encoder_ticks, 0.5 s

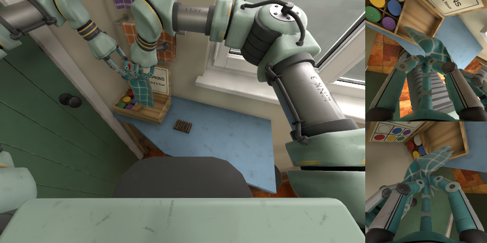R joints 105 0 -92 77 -108 76 44, 557 175 319, 28 41 -87, -92 -17 -37, 0, tips 0 -5 148, 10 7 148, -6 3 148. L joints 108 45 -99 78 -95 98 -43, 579 248 313, 7 -33 -94, 68 -67 29, 0, tips 0 4 148, 8 -7 150, -7 -3 148. Torso joints 375. Base. Head 0 54. Camera 100 2 619, 58 0 -82, 0 -100 0
3243,2048,1001,2922,824,2908,2547,0,0,-5,148,10,7,148,-6,3,148,3278,2555,922,2939,973,3165,1558,0,0,4,148,8,-7,150,-7,-3,148,375,0,0,2048,2047,2667

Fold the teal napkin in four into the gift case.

3201,2060,975,3002,761,2869,2645,20,0,16,136,-15,-9,131,18,-10,130,3222,2600,933,3025,964,3094,1612,21,0,-15,136,-19,11,130,16,9,131,375,0,0,2048,2047,2667
